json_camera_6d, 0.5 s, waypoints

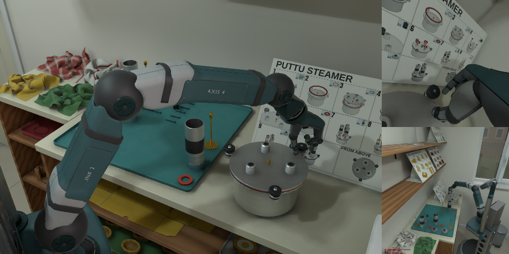R 300 57 1061, 2 83 56, 94 -20 27, 19, tips 15 23 124, 15 70 125, 6 43 74. Base. Camera 781, -2 -83 -56
{"arm": {"position": [0.300, 0.057, 1.061], "rotation": [-0.340, -0.518, 0.785, 0.940, -0.203, 0.273], "gripper": 0.019, "thumb": [0.015, 0.023, 0.124], "index": [0.015, 0.070, 0.125], "middle": [0.006, 0.043, 0.074]}, "base": [0.000, 0.000, 0.000]}

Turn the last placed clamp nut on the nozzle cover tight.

{"arm": {"position": [0.309, 0.056, 1.065], "rotation": [-0.340, -0.517, 0.785, 0.940, -0.202, 0.275], "gripper": 0.019, "thumb": [0.015, 0.023, 0.124], "index": [0.015, 0.071, 0.125], "middle": [0.006, 0.043, 0.075]}, "base": [0.000, 0.000, 0.001]}
